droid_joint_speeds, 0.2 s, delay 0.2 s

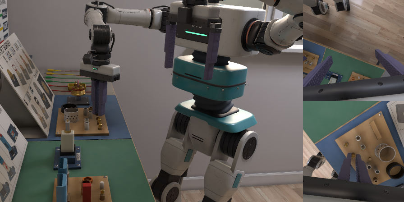R joints 93 26 -99 89 -87 83 42, 492 -105 911, 0 0 -100, 34 -94 0, 14. L joints 117 45 -92 97 112 -104 55, 439 221 1125, 0 0 -100, 0 100 0, 128. Torso joints 369. Base. Camera 1123 788 1323, -67 -68 -32, -73 68 8

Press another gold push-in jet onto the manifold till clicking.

[-0.06, -0.01, -0.03, -0.02, -0.05, -0.06, 0.00, 0.89, 0.00, 0.00, 0.00, 0.00, 0.00, 0.00, 0.00, 0.00, 0.000, 0.000, 0.000, 0.00]
